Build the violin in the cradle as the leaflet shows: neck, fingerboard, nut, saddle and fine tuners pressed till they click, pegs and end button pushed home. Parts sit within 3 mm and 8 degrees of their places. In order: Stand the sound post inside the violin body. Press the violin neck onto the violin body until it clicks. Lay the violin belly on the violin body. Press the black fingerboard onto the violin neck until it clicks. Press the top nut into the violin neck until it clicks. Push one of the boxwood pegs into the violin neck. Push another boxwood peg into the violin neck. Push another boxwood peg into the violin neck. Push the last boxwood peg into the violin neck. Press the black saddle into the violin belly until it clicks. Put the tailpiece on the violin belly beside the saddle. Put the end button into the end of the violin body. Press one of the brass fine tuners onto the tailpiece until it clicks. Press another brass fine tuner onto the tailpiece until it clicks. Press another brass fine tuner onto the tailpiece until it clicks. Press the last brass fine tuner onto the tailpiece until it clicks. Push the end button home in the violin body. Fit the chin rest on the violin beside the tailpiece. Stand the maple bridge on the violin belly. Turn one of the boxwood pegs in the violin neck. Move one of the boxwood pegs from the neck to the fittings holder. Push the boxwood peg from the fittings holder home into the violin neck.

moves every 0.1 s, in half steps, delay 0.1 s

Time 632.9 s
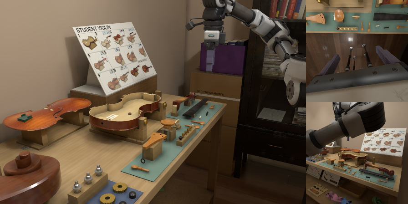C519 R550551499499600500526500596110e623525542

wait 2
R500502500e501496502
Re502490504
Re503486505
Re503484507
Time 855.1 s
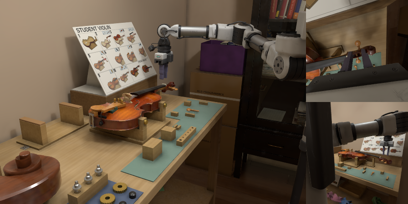C519 R514584593498600498549502587027e603529575

R564522430495502503500
R562542431495500503500
R559552432494500501500
R554560437492502502500
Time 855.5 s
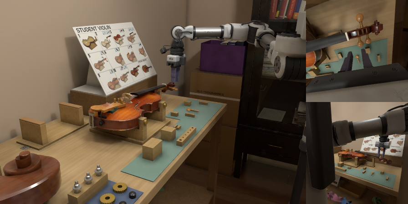C519 R528588579496600496550506586027e620529576

R550564443493502503500
R544566453
R533562462496500502500
R521548475496500502500
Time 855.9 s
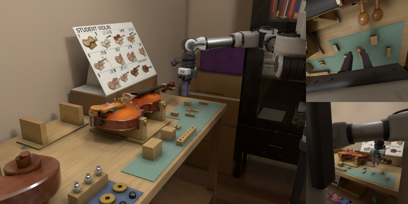C519 R539601567494600492551510586027e632535577

R511530486496500502500
R506514493
hold
hold
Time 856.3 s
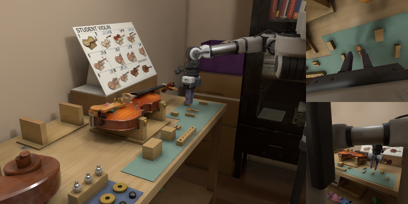C519 R542608563493599490551512585027e635539577

hold
R501506502506498495500
R501512502514494491500
R500516500521490488500
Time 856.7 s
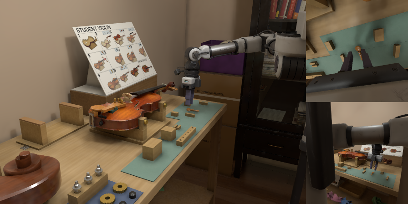C519 R542609563496600493550508586027e634539577

R500520500528486485500
R501522502526488485500
R500522504520492491500
R502520504511496495500
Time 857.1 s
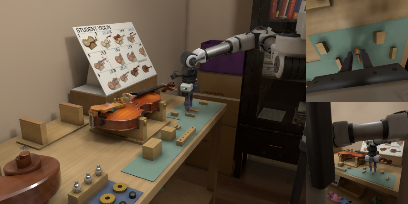C519 R542614563505599511542488590027e625534577

R503516501
R500510500
R500504500
hold
hold
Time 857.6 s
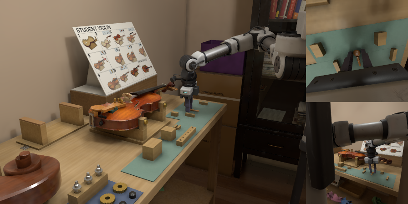C519 R542616564506599514541484590026e622534577

R500502500500500500493
hold
hold
R500502500500500500493
hold
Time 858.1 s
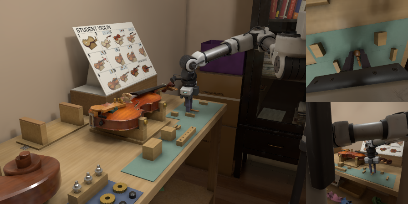C519 R542616564506599514541484590020e623534577

R500502500500500500493
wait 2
R499484503
R495462504
R483438515497500499500
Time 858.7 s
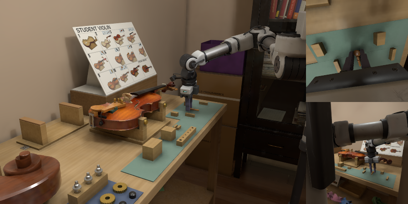C519 R542614564506599514541484590020e623533577

R467422524496502500500e489476496
R455418532495502503500
R449420537495502503500
R443422543495504503500
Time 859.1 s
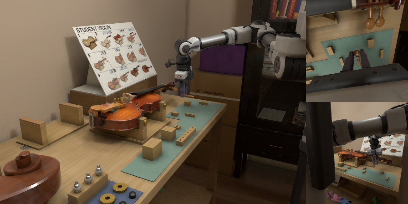C519 R534598569505599511542488590020e621528576

R438426547495504503500
R435434550495502504500
R433442554495502504500
R427456557495504504500
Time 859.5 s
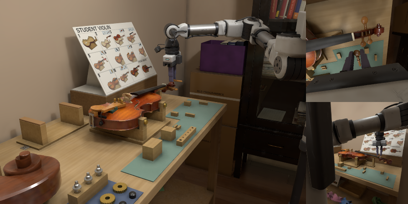C519 R521582579504600506544493589020e611524575

R423474561495504503500
R425512557495502503500
R437548550495502504500
R457572536498504505500
